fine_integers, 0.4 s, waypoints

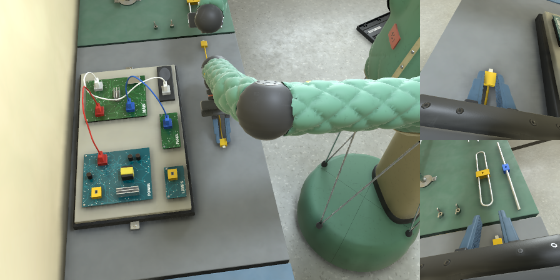R 656 -406 94, 1 -77 -64, -100 -1 0, 32. L 651 53 17, 0 76 -65, 100 0 0, 21. Base. Camera 786 827 1131, -7 -57 -82, -99 13 -1
65570,-40613,9447,17117,-16964,8002,3176,65104,5307,1658,-17032,-17092,-7893,2077,0,0,0

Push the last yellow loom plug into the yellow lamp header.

65625,-36785,5256,17093,-16949,8001,3176,65127,5335,2392,-18997,-19147,-5423,0,-5,-3,3
